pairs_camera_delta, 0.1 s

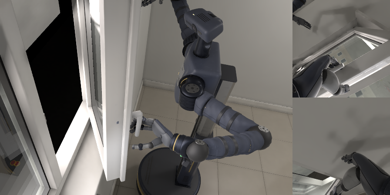R 18 -458 1191, -43 82 -38, -85 -23 47, 96, tips 15 -12 123, 21 106 124, 4 106 125, -13 107 122, -28 104 102. L -42 140 883, -98 16 -8, 17 71 -68, 56, tips 15 -9 124, 16 -74 124, 4 -86 125, -13 -86 122, -30 -89 109. Camera 2176, 10 -70 -71

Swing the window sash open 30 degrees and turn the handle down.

R: position x=+3 y=+0 z=-1 rotation rx=+0.0 ry=+0.0 rz=+0.2 | L: position x=+0 y=-3 z=+3 rotation rx=+0.2 ry=+0.4 rz=+0.1 grip=+3 thumb thumb_x=+0 thumb_y=+2 thumb_z=+0 index index_x=-2 index_y=-2 index_z=+0 middle middle_x=+0 middle_y=-1 middle_z=+0 ring ring_x=+0 ring_y=-1 ring_z=+0 little little_x=+2 little_y=-5 little_z=-2
